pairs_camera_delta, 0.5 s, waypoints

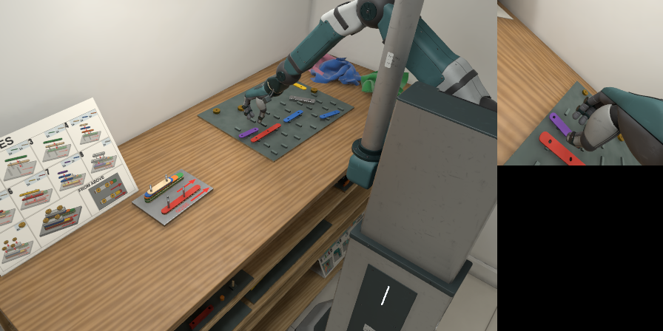R 21 -164 1501, -3 77 64, -72 -46 52, 24, tips 15 27 125, 24 66 125, 6 66 125. Base. Camera 924, 3 -77 -64

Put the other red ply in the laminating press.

position x=+0 y=+0 z=+0 rotation rx=+0.0 ry=-0.1 rz=+0.0 grip=-1 thumb thumb_x=+0 thumb_y=+0 thumb_z=+0 index index_x=+0 index_y=+0 index_z=+0 middle middle_x=+0 middle_y=+0 middle_z=+0 | base forward=+30 left=+0 turn_left=+0.0
